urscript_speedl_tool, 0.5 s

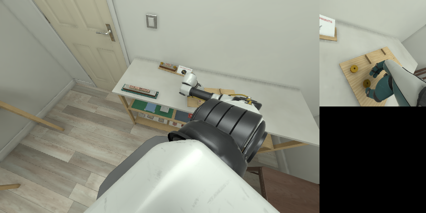R 272 662 522, 0 100 -1, 94 1 35, 36, tips 15 21 124, 24 72 125, 7 73 125, -10 40 66, -22 39 60. Base. Head -43 58. Camera 708, 0 85 52, 100 0 0

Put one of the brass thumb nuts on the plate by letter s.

speedl(in_tool([0.000, 0.000, 0.033, 0.00, 0.00, 0.00]), a=5)
rq_move(158)
set_thumb([0.000, 0.000, 0.000])
set_index([0.000, 0.000, 0.000])
set_middle([0.000, 0.000, 0.000])
set_ring([0.000, 0.000, 0.000])
set_little([0.000, 0.000, 0.000])
set_base([0.000, 0.000, 0.000])
set_head([0.00, 0.00])
